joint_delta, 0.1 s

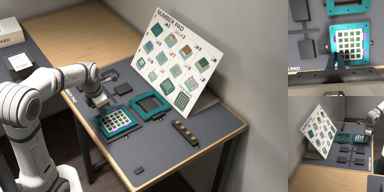R joints -49 -5 126 -8 50 42, 324 263 45, 18 4 -98, 20 -98 0, 7. Torso joints 252. Camera 134 -634 985, 27 67 -69, 93 -38 0

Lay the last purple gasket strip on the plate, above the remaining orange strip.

R500504505499491501493
